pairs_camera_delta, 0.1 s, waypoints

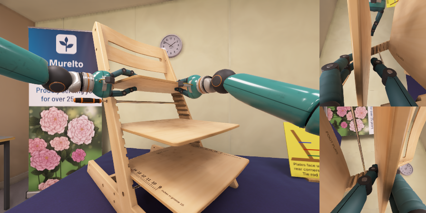R 82 -75 599, -47 0 88, 1 -100 0, 3, tips 0 7 150, 12 26 158, -12 27 158. L -110 -75 517, 73 0 68, -1 100 1, 31, tips 0 4 152, 12 -45 149, -12 -44 149. Base. Head -3 0. Camera 374, 0 -100 0

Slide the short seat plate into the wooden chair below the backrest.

R: position x=+0 y=-1 z=-1 rotation rx=+0.4 ry=-0.1 rz=-0.3 grip=-3 thumb thumb_x=+0 thumb_y=-6 thumb_z=+1 index index_x=+0 index_y=+10 index_z=+0 middle middle_x=+0 middle_y=+10 middle_z=+0 | L: position x=+0 y=+0 z=-1 rotation rx=-0.5 ry=-0.1 rz=-0.1 grip=-7 index index_x=+0 index_y=+7 index_z=-2 middle middle_x=+0 middle_y=+7 middle_z=-2 | base forward=+0 left=+0 turn_left=+0.0 | head pan=-0.2 tilt=+0.4
